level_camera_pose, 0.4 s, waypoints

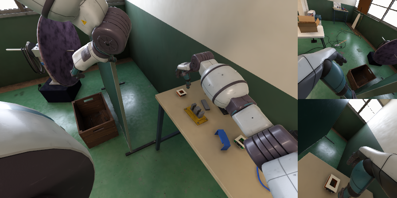R 226 566 719, 15 98 11, -38 -5 92, 93, tips 21 2 154, 30 115 154, 6 115 154. L -212 309 490, -3 75 66, 93 -22 29, 119, tips 21 13 152, 30 -130 154, 6 -130 154. Base. Camera 685, 0 72 70, 100 0 0
R557642430515598511462495592093t500500500i500500500m500500500 L447577373497575566593478529119t500500500i500500500m500500500 B500500500

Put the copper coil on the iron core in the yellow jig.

R555648431522597510460500591093 L447577372497575566593478529119
